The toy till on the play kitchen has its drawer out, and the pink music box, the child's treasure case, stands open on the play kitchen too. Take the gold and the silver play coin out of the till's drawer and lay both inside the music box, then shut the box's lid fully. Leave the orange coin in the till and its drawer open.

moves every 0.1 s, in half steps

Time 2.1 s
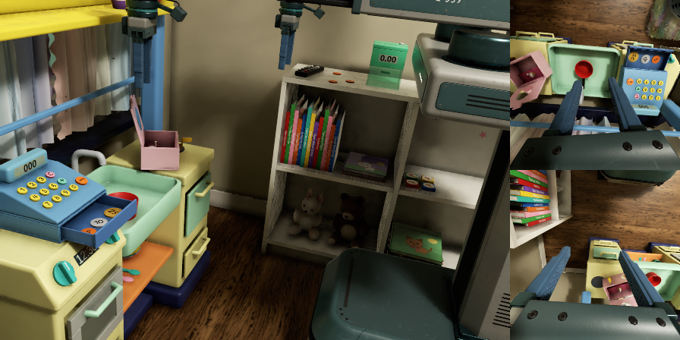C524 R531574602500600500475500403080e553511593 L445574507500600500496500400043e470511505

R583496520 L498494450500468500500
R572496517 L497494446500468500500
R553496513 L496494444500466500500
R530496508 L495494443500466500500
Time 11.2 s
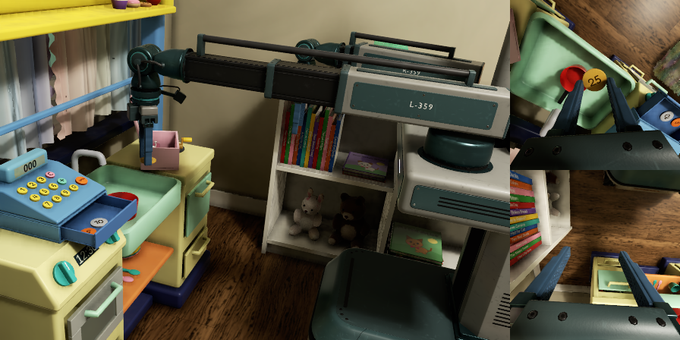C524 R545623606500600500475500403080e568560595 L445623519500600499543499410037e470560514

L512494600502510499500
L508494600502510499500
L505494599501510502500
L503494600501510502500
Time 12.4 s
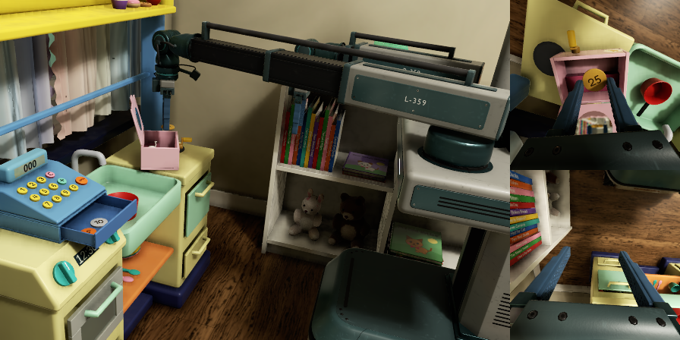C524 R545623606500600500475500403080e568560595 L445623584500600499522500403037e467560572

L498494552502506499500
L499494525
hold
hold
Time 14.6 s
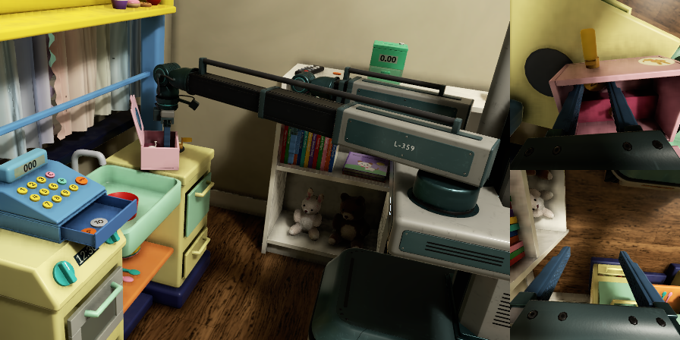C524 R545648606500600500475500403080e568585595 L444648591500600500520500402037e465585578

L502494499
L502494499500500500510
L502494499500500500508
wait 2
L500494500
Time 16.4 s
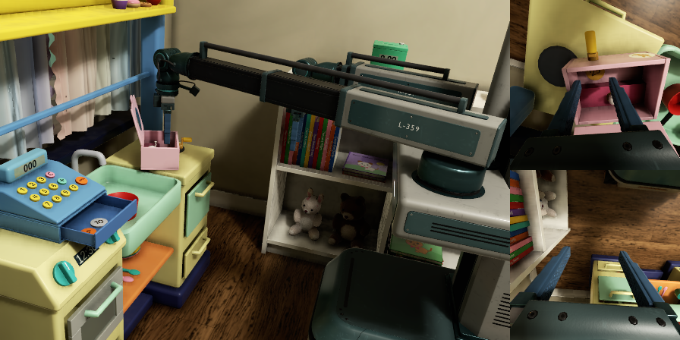C524 R545636606500600500475500403080e568573595 L444636591500600500520500402045e465573578

R502438499e496456500 L502436499e498456501
R502440499e497456499 L500436500e496456502
R502444499e496456500 L500442500e496456502
R500454500e496458500 L502452499e498458501
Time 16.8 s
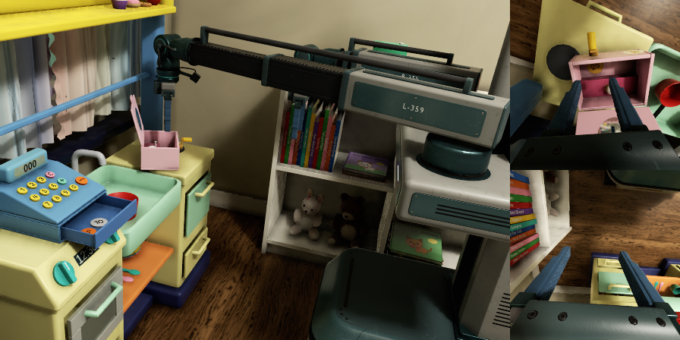C524 R545626606500600500475500403080e568563595 L444626592500600500520500402045e465563578

R502472499e496476500 L501470497e498476501
hold
hold
hold
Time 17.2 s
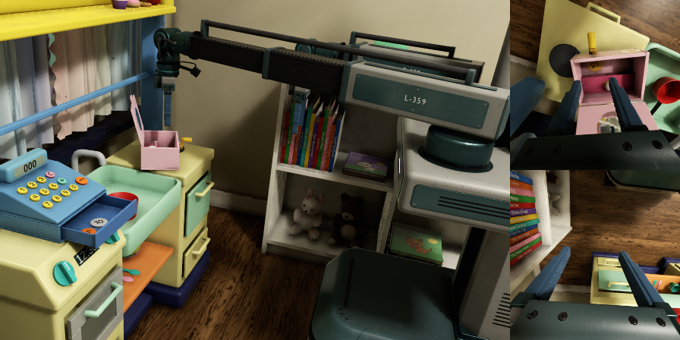C524 R545623606500600500475500403080e568560595 L444623591500600500520500402045e465560578

hold
L502494472500498500500
L505494440500496500500
R499496498 L507494412500494500500
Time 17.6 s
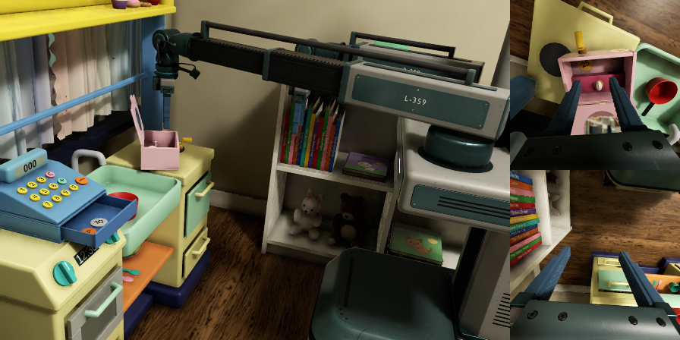C524 R545623606500600500475500403080e568560595 L445623583500600500522500402045e466560573

L506494397500494500500
L506494391500492500500
L507494388500492500500
L505494389500492500500
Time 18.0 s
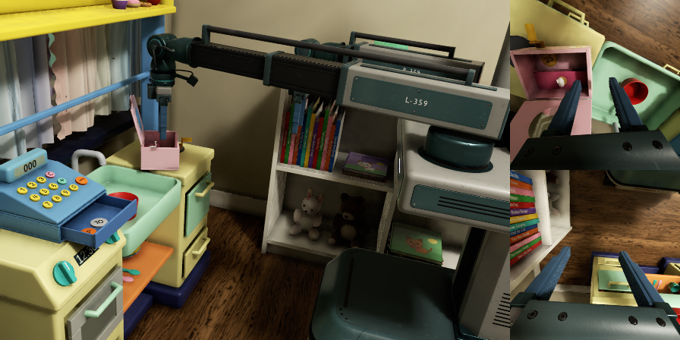C524 R545623606500600500475500403080e568560595 L446623560500600500527500404045e469560552

L505494389498492501500
L502494388498494501500
L500494389500494500500
L496494389500492500500
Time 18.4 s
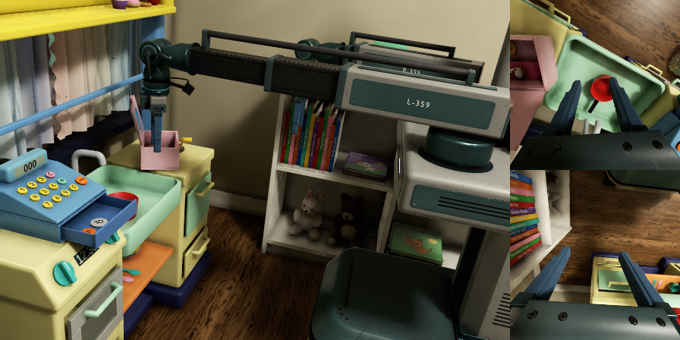C524 R545623606500600500475500403080e568560595 L447623536500600500532500405045e470560530

L494494390500492500500
L491494389500492500500
L488494391498492501500
L484494392498492501500
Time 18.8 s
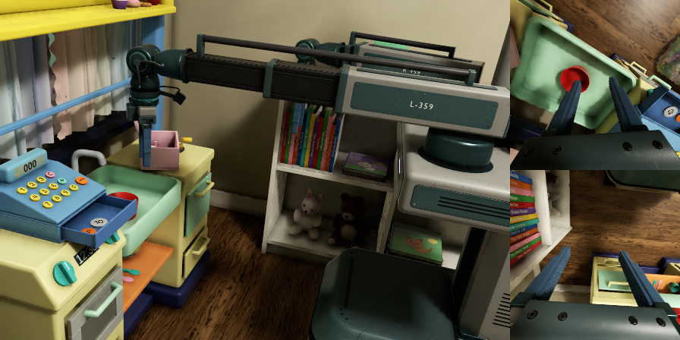C524 R545623606500600500475500403080e568560595 L444623512500600500538500407045e469560510

L481494391500492500500
L481494390500492500500
L479494390498494501500
L478494393498494501500
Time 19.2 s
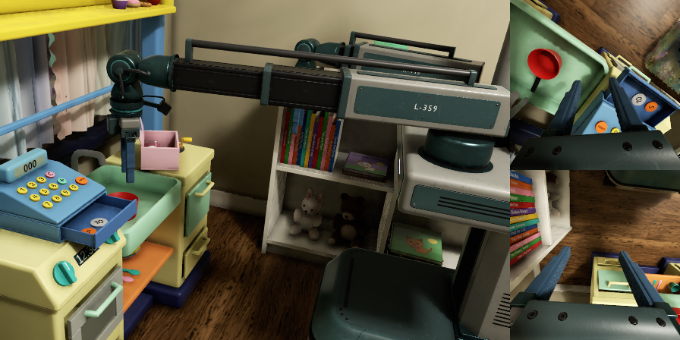C524 R545623606500600500475500403080e568560595 L440623489500600500543500410045e466560490

L476494394500492500500
L475494392500492500500
L475494397498494501500
L481494418498494501500
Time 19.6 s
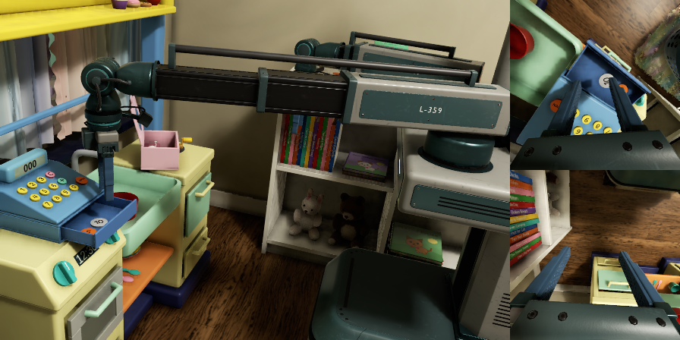C524 R545623606500600500475500403080e568560595 L435623466500600500547500412045e460560470

L489494443
L495494471500498500500
hold
hold
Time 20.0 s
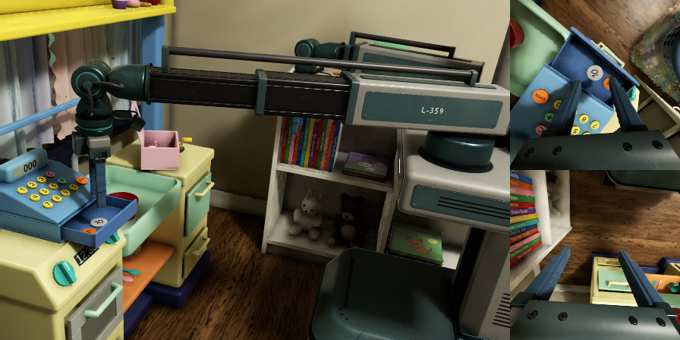C524 R545623606500600500475500403080e568560595 L434623461500600500549500413045e458560463

hold
hold
R503498501 L500496500
R503508501e496510502 L500504500e496510502
R502522499e496526500 L502520499e496526502
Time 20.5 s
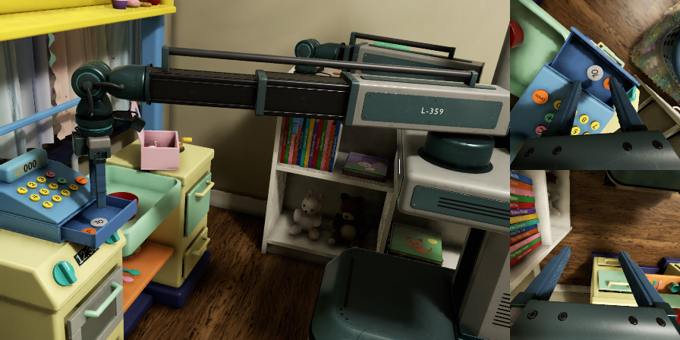C524 R545624606500600500475500403080e568561595 L433624461500600500549500413045e458561463

R500538500e496538500 L502536499e496538502
R500548500e496544500 L502546499e496544502
R500548500e496546502 L500546500e496546502
R502540499e496544500 L501538502e496544502
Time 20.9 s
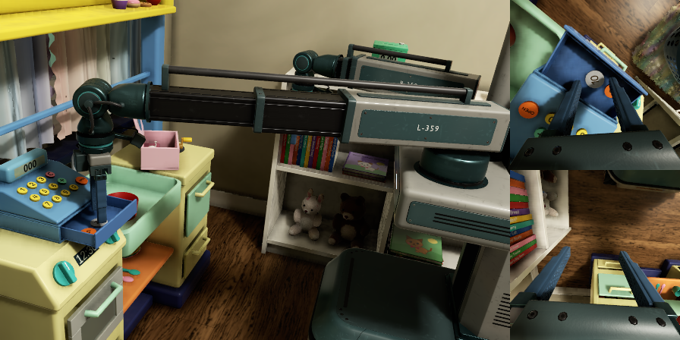C524 R545633606500600500475500403080e568570595 L434633461500600500549500413045e458570463

R502526499e498530501 L503524501e496530502
hold
hold
hold
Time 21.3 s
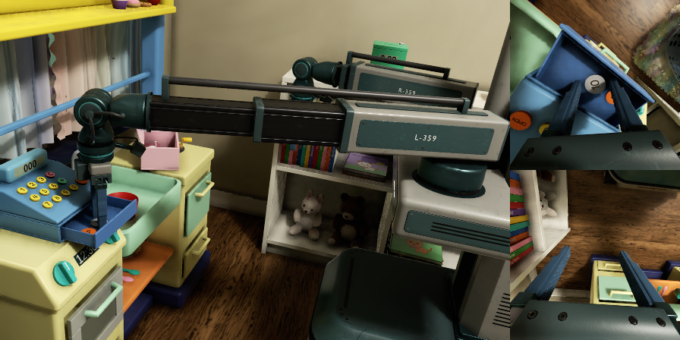C524 R545637606500600500475500403080e568574595 L434637461500600500549500413045e459574463

hold
L500494500500500500481
hold
hold
hold
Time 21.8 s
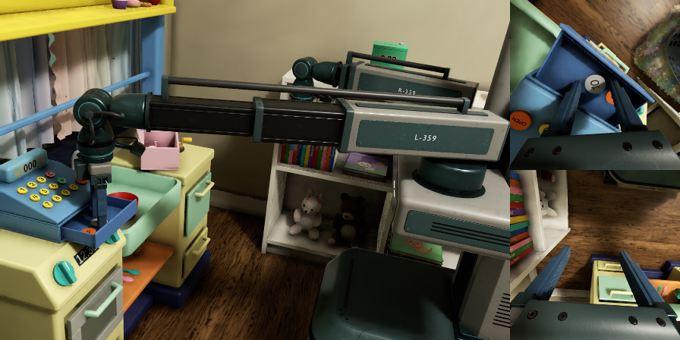C524 R545637606500600500475500403080e568574595 L434637461500600500549500413043e458574463

hold
hold
hold
hold
L502494499500500500491
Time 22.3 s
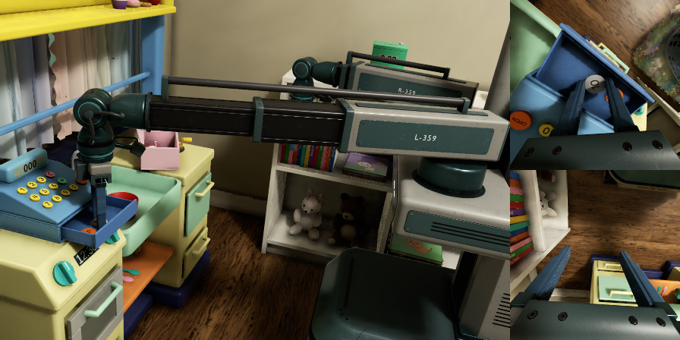C524 R545637606500600500475500403080e568574595 L434637461500600500549500413032e458574463

hold
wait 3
R501494502 L500490500
R501480502e496484502 L500478500e496484502
R502464499e496468500 L502460499e498468501
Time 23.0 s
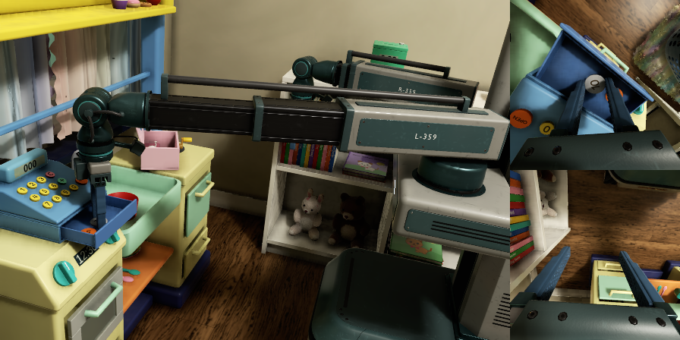C524 R545635606500600500475500403080e568572595 L433636461500600500549500413032e458572463

R502450499e497458499 L503448501e498458501
R502444499e496454500 L502442499e498454501
R500448500e496456502 L500446500e496456502
R500458500e496462500 L500456500e496462502
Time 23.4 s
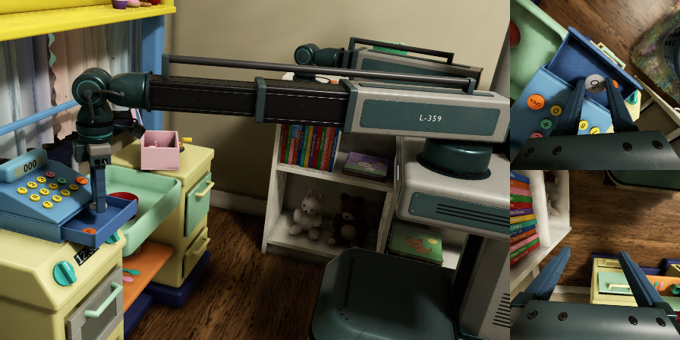C524 R545625606500600500475500403080e568563595 L434626461500600500549500413032e458563463

hold
hold
hold
hold
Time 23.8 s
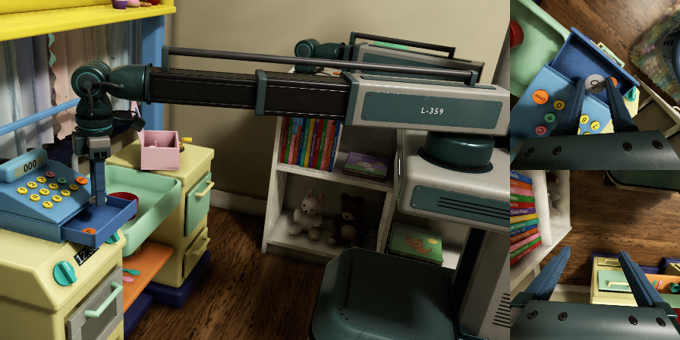C524 R545623606500600500475500403080e568560595 L434623461500600500549500413032e458560463

hold
L506494526500502500500
L510494557500504500500
R503496501 L514494584498506501500
L516494599500508500500
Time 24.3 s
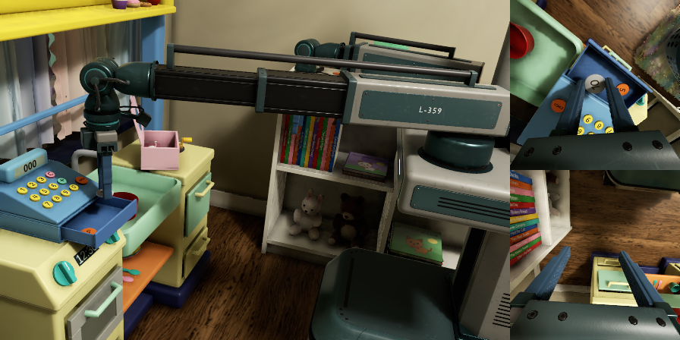C524 R545623606500600500475500403080e568560595 L435623472500600500546499411032e460560473

L518494607500508500500
L518494607500508500500
L518494607503508501500
L516494608503508501500
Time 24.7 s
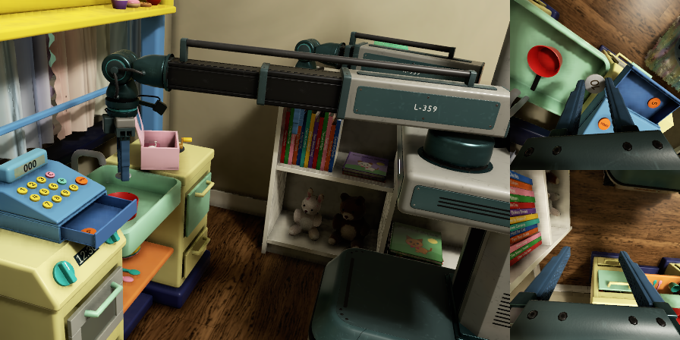C524 R545623606500600500475500403080e568560595 L438623495500600500541500409032e463560493

L516494608500508500500
L516494608500508500500
L516494608502508499500
L516494608502508499500
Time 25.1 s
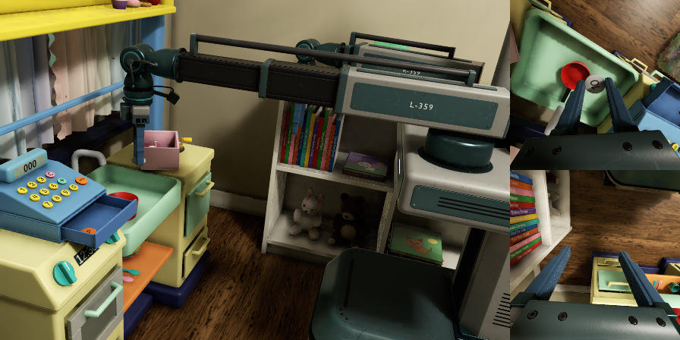C524 R545623606500600500475500403080e568560595 L441623518500600500535500406032e466560513

L516494608500508500500
L515494606500508500500
L515494606503508501500
L515494606503508501500
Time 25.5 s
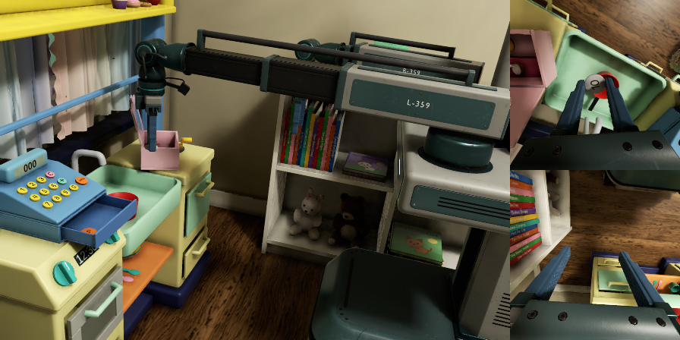C524 R545623606500600500475500403080e568560595 L444623541500600500530500404032e468560533

L516494608500508500500
L514494609500508500500
L513494607500508500500
L513494602502508499500
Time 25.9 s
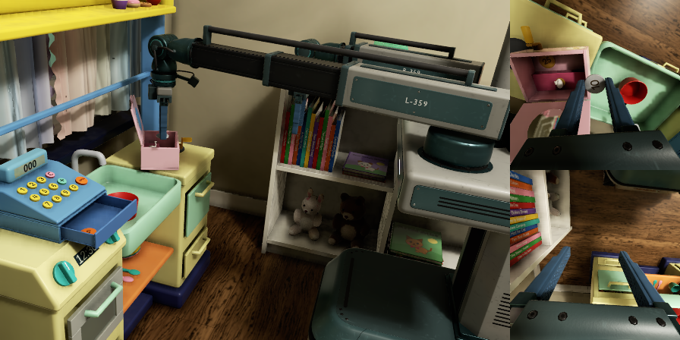C524 R545623606500600500475500403080e568560595 L447623565500600499524499403032e470560554

L512494581502506499500
L509494556501504502500
L505494529501502502500
hold
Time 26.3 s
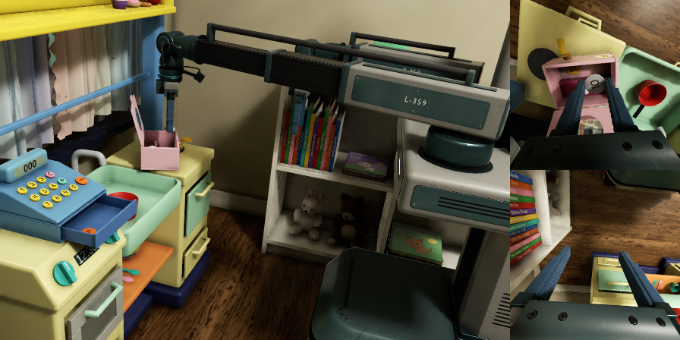C524 R545623606500600500475500403080e568560595 L449623578500600500520500402032e471560566

hold
hold
hold
hold
R499504498e496508500 L502502499e494508501
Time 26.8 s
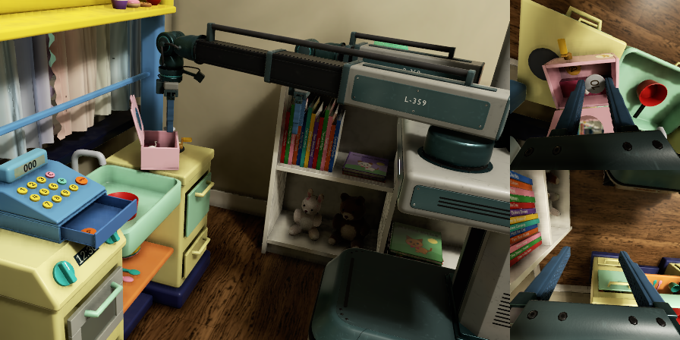C524 R545623606500600500475500403080e568560595 L449624578500600500520500402032e471560565

R499518498e496522500 L502516499e494522501
R502534499e496536500 L500532500e494536501
R502548499e498544501 L500546500e494544501
R502556499e496546502 L500554500e494546501
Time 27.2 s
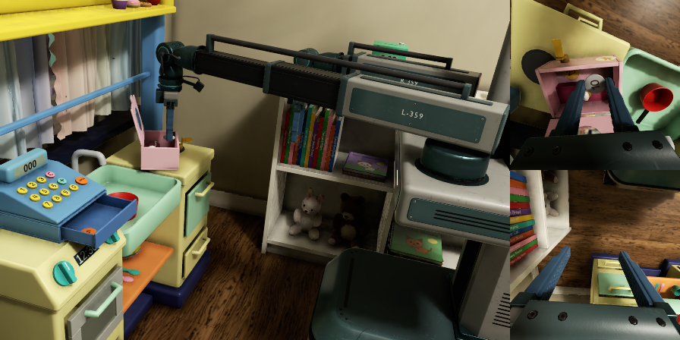C524 R545631606500600500475500403080e568567595 L449632578500600500520500402032e471567565

R500554500e496544502 L501552497e496544500
R500554500e496544502 L501552497e496544500
R502554499e496544500 L502552499e496544502
R502552499e497544499 L500550500e495544503
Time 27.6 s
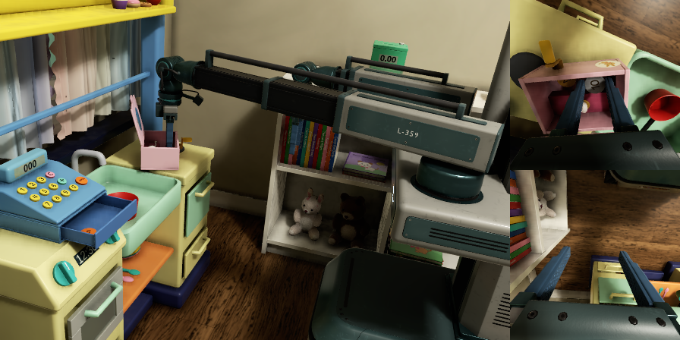C524 R545641606500600500475500403080e568577595 L449642578500600500520500402032e471577565

R500550500e496544500 L500548500e495544503
R500538500e496542500 L502536499e495542503
R502522499e496526500 L502520499e496526502
hold
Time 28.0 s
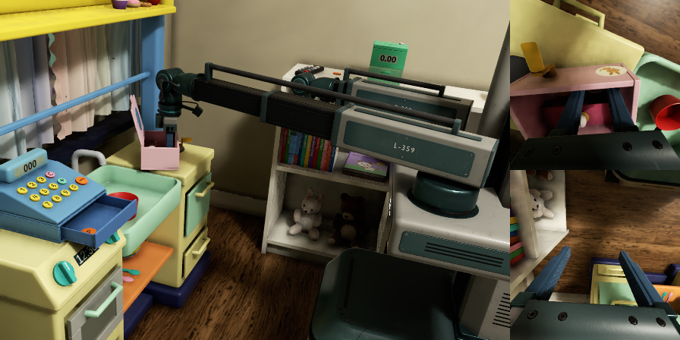C524 R545649606500600500475500403080e568586595 L449649578500600500520500402032e471586565

hold
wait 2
L500494500500500500510
hold
hold
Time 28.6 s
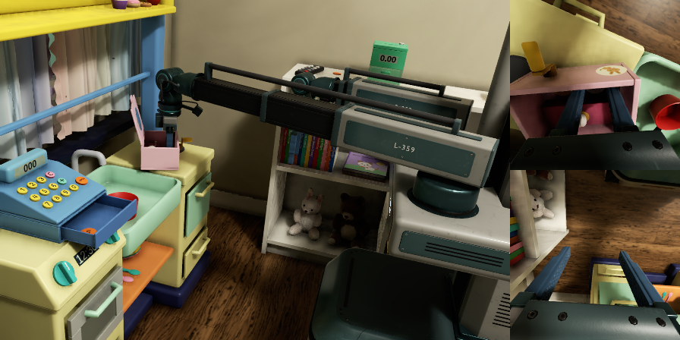C524 R545648606500600500475500403080e568585595 L448649578500600500520500402032e470585566

hold
hold
hold
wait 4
R500488500e496492500 L502486499e496492500
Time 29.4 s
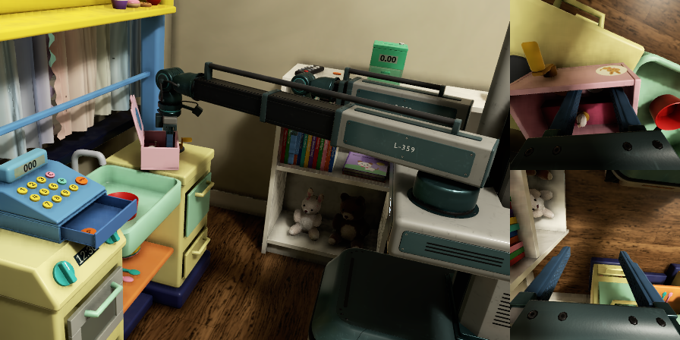C524 R545648606500600500475500403080e568585595 L449649578500600500520500402042e470585566

R500474500e496478500 L502472499e496478500
R502458499e496464500 L502456499e496464500
R501448497e497456499 L500446500e496456500
R501448497e496454500 L500446500e496454500
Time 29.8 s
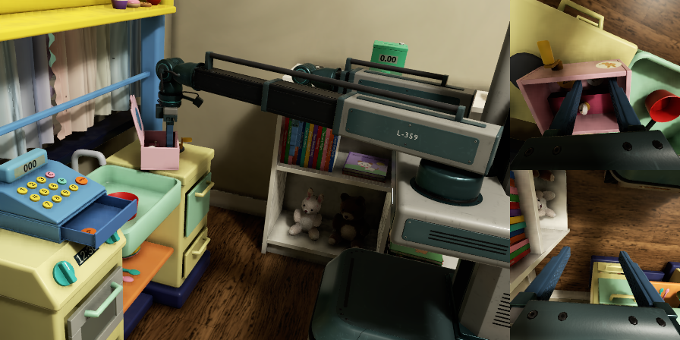C524 R545640606500600500475500403080e568578595 L449640578500600500520500402042e470578565

R500454500e496458502 L502452499e496458500
R500470500e496474502 L502468499e496474500
hold
hold
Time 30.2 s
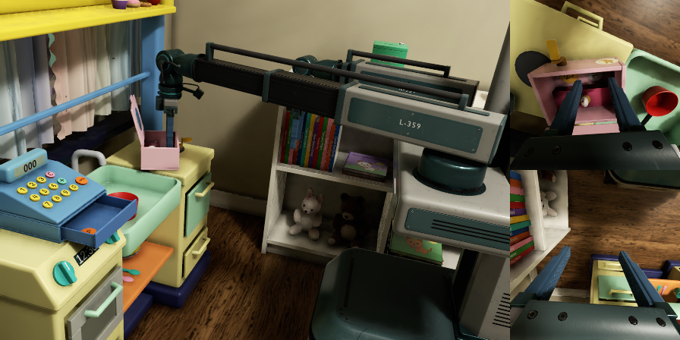C524 R545636606500600500475500403080e568572595 L449636578500600500520500402042e471572565

hold
R502496499
hold
L500494500500500504500
L500492500497500512500
L500490500495500522500
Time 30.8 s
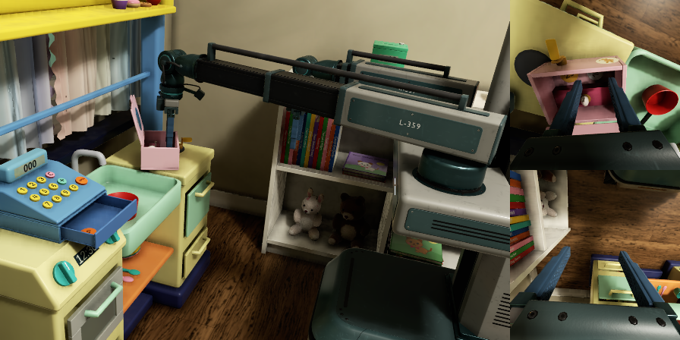C524 R545636606500600500475500403080e568573595 L448636578496600499521500402042e473573566

L499486503495502531500
L497482504493500537500
L495474504493500537500
L494470505493500537500
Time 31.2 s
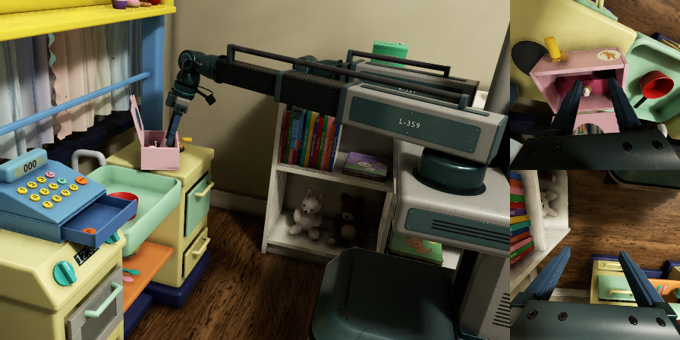C524 R545635606500600500475500403080e568573595 L448633579472596494520500402042e486573569

L491464504492500539500
L489458505492500539500
L487454506493500537500
L486450507493500537500
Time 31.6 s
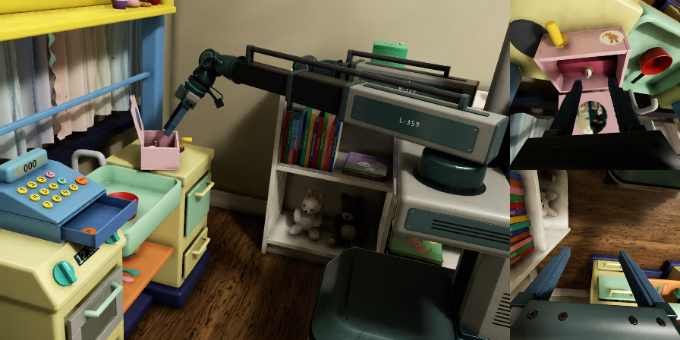C524 R545635606500600500475500403080e568573595 L445626580447584489520500402042e498573572

L484444508494500538500
L482438509492500539500
L478434506492500539500
L468432502493500537500
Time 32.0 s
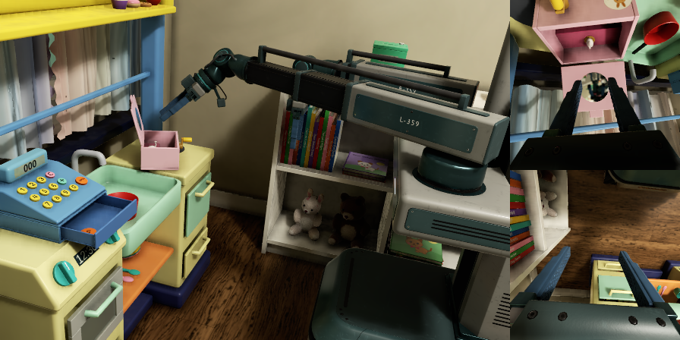C524 R545635606500600500475500403080e568573595 L441614582426565485520500402042e506573575

L450430497493500537500
L441434493493500532500
L447450490496500524500
L463468491498500514500
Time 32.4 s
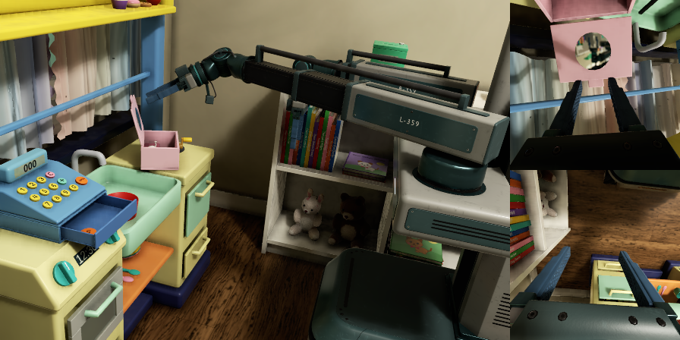C524 R545635606500600500475500403080e568573595 L430602581413546482520500402042e503573576

L482484495
hold
hold
L502494499
hold
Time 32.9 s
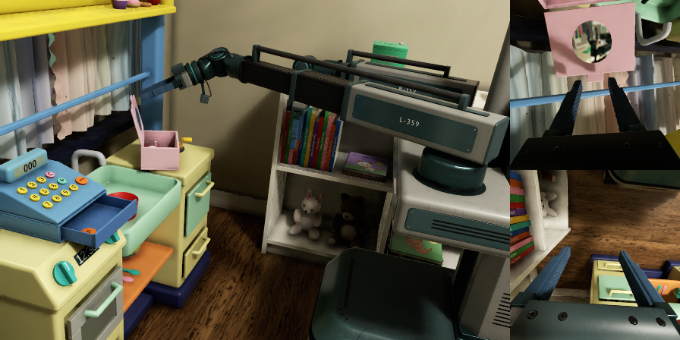C524 R545635606500600500475500403080e568573595 L427601580412544482520500402042e502573576

L490496498
L470498492
L453502489501500497500
L452510487501500493500
